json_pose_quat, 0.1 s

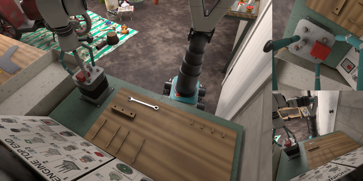R 520 -494 189, 0 0 -100, 98 -22 0, 110, tips 0 -61 200, 54 31 200, -53 30 199. Base. Camera 905 -74 662, -57 -25 -78, -32 94 -7
{"arm": {"position": [0.520, -0.494, 0.189], "rotation": [0.001, -0.779, -0.626, 0.000], "gripper": 0.110, "thumb": [0.000, -0.061, 0.200], "index": [0.054, 0.031, 0.200], "middle": [-0.053, 0.030, 0.199]}, "base": [0.000, 0.000, 0.000]}

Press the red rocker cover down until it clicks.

{"arm": {"position": [0.520, -0.494, 0.179], "rotation": [0.000, -0.780, -0.626, -0.001], "thumb": [0.000, -0.061, 0.199], "index": [0.053, 0.031, 0.200]}}
